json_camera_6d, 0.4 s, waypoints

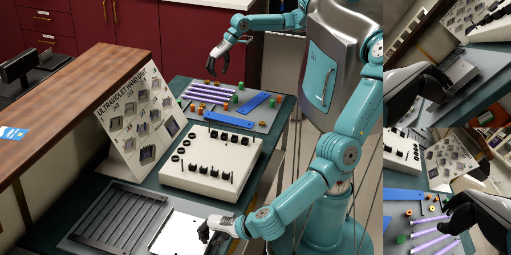R 116 -236 1983, 2 83 56, -92 23 -31, 29, tips 15 24 124, 24 69 125, 6 69 125. L 55 328 1354, -30 71 64, 87 48 -12, 10, tips 15 -34 125, 24 -59 126, 6 -59 126. Base. Camera 1070, -2 -83 -56
{"right": {"position": [0.116, -0.236, 1.983], "rotation": [0.385, 0.507, -0.771, -0.922, 0.234, -0.307], "gripper": 0.029, "thumb": [0.015, 0.024, 0.124], "index": [0.024, 0.069, 0.125], "middle": [0.006, 0.069, 0.125]}, "left": {"position": [0.055, 0.328, 1.354], "rotation": [0.388, -0.521, 0.760, 0.872, 0.475, -0.119], "gripper": 0.010, "thumb": [0.015, -0.034, 0.125], "index": [0.024, -0.059, 0.126], "middle": [0.006, -0.059, 0.126]}, "base": [0.000, 0.000, 0.000]}

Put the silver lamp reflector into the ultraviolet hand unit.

{"right": {"position": [0.116, -0.236, 1.983], "rotation": [0.385, 0.507, -0.771, -0.922, 0.234, -0.307], "gripper": 0.030, "thumb": [0.015, 0.024, 0.125], "index": [0.024, 0.069, 0.125], "middle": [0.006, 0.069, 0.125]}, "left": {"position": [0.055, 0.328, 1.354], "rotation": [0.387, -0.522, 0.760, 0.872, 0.475, -0.118], "gripper": 0.000, "thumb": [0.015, -0.041, 0.125], "index": [0.024, -0.051, 0.126], "middle": [0.006, -0.051, 0.126]}, "base": [0.000, 0.000, 0.000]}
